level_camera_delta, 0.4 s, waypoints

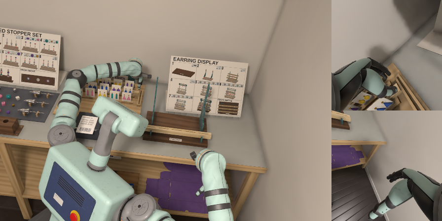R 257 894 614, -25 96 -9, 91 26 32, 81, tips 13 -10 103, 18 89 104, 3 90 105. L -30 1010 1364, 8 100 -3, -5 -3 -100, 30, tips 12 -18 104, 18 -60 105, 3 -61 105. Base. Camera 1089, 7 65 76, 99 -11 0

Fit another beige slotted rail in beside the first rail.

R500500500500500500500 L488547499498501503501t500501500i500500500m500500500 B500500500
